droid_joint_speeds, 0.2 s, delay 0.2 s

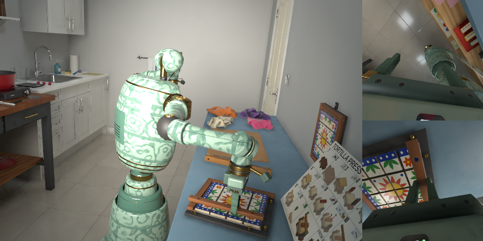R joints 102 128 -88 71 -127 112 -45, 54 -763 67, 0 0 -100, -75 -66 0, 21. L joints 118 86 -80 138 160 -134 105, 320 339 166, 0 0 -100, 0 -100 0, 110. Torso joints 249. Base. Camera -494 -1415 569, 44 86 -26, 90 -44 7

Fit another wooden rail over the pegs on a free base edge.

[0.10, -0.05, -0.18, -0.28, 0.07, -0.17, -0.14, 0.90, -0.01, 0.01, 0.00, -0.01, -0.02, 0.01, -0.03, 0.00, 0.000, 0.000, 0.000, 0.00]
